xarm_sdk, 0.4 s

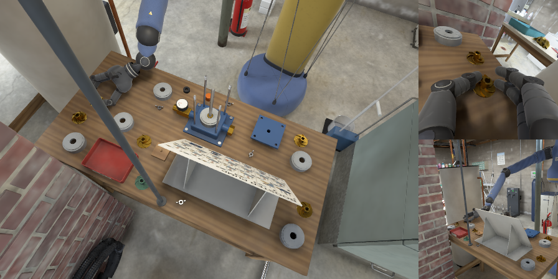R 1132 -483 34, 79 -45 -41, -35 -89 30, 26, tips 0 -25 177, 15 24 178, -15 24 178. Base. Camera 1378 186 900, -37 -19 -91, -55 83 6
arm.set_servo_cartesian([1131.9, -483.4, 34.2, 143.7, -59.4, 11.0])
arm.set_gripper_position(145)
arm.move_thumb(0.0, -24.8, 176.6)
arm.move_index(15.2, 23.5, 178.2)
arm.move_middle(-15.2, 23.7, 177.7)
base.move(0.0, 0.0, 0.0)

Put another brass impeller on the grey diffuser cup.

arm.set_servo_cartesian([1131.9, -483.6, 34.7, 143.6, -59.4, 11.0])
arm.set_gripper_position(81)
arm.move_thumb(0.0, -17.8, 176.6)
arm.move_index(15.2, 23.4, 177.9)
arm.move_middle(-15.2, 14.7, 177.7)
